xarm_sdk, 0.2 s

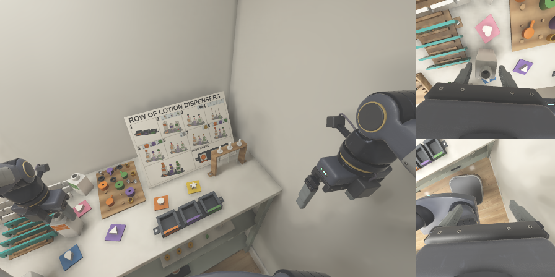R 219 -308 312, 0 0 -100, 0 -100 0, 110. L 392 396 99, 0 0 -100, -1 -100 0, 62. Base. Camera 52 -14 697, 71 -13 -69, -17 -98 0
right.set_servo_cartesian([218.6, -308.0, 311.7, -179.9, 0.1, -0.1])
right.set_gripper_position(850)
left.set_servo_cartesian([391.6, 396.1, 99.1, -180.0, 0.1, -0.6])
left.set_gripper_position(480)
base.move(0.0, 0.0, 0.0)

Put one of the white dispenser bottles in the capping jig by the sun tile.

right.set_servo_cartesian([218.4, -308.1, 311.7, -179.9, 0.0, -0.2])
left.set_servo_cartesian([391.6, 396.2, 93.2, -179.9, 0.1, -0.7])
base.move(0.1, -0.1, 0.0)
